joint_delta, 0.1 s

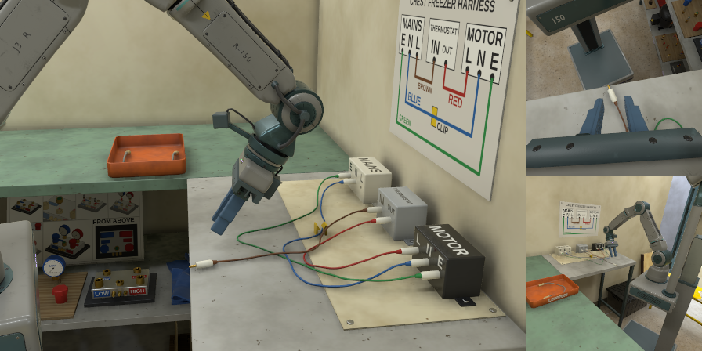R joints 11 34 5 101 5 77 -168, 459 -23 81, -51 18 -84, 35 94 -1, 30. Torso joints 498. Camera 206 -810 444, 36 87 -33, 92 -39 0

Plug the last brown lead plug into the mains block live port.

R526517564512429482481500
